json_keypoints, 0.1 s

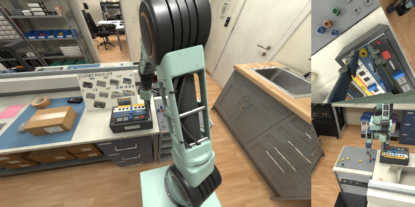R 470 73 136, 0 1 -100, -93 38 0, 29. Base. Camera -1 119 676, 67 -14 -72, -21 -98 0
{"arm": {"points": [469.2, 71.5, 255.6, 492.1, 63.8, 135.6, 447.1, 82.2, 135.7]}, "base": [0.0, 0.0, 0.000]}

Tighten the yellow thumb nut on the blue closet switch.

{"arm": {"points": [470.0, 71.5, 255.6, 493.8, 76.1, 135.6, 445.5, 69.9, 135.7]}, "base": [-0.1, 0.1, 0.000]}
